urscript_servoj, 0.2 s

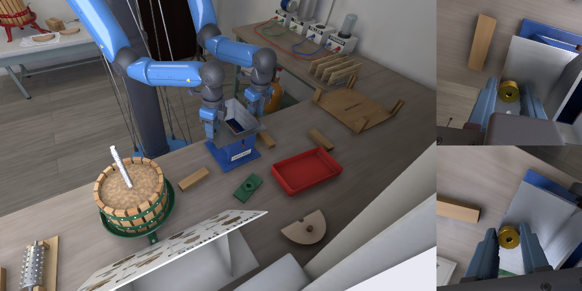R joints -24 20 83 0 -103 0, 518 -21 154, 0 1 -100, -40 92 0, 30. L joints -7 21 83 0 -104 0, 555 159 155, 0 0 -100, -13 -99 0, 34. Torso joints 802. Base. Camera 964 -403 718, -50 46 -74, 66 75 2
servoj([-0.4152, 0.3539, 1.4556, 0.0046, -1.8034, 0.0061]) # right
rq_move(174) # right
servoj([-0.1202, 0.3586, 1.4498, -0.0033, -1.8123, -0.0061]) # left
rq_move(164) # left
set_torso([0.802])
set_base([0.000, 0.000, 0.0000])

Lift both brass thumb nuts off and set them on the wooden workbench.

servoj([-0.4153, 0.3541, 1.4555, 0.0046, -1.8032, 0.0038]) # right
rq_move(255) # right
servoj([-0.1217, 0.3573, 1.4507, -0.0035, -1.8120, -0.0026]) # left
rq_move(255) # left
set_base([0.000, 0.000, -0.0001])
